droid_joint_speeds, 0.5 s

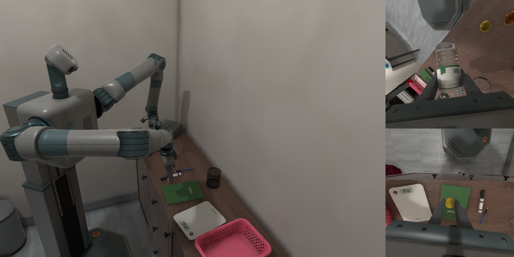R joints 99 -4 -113 99 -90 60 -110, 497 160 151, 8 11 -99, -54 84 5, 30. L joints 138 58 123 116 64 50 48, 268 532 100, 41 -50 -76, -2 83 -56, 61. Torso joints 776. Camera 867 -807 972, -23 86 -45, 96 28 5

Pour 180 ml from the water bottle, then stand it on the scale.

[-0.07, 0.09, -0.10, -0.15, 0.09, 0.02, 0.40, 0.84, -0.49, -0.11, 0.32, -0.30, -0.36, 0.24, 0.78, 0.54, 0.001]
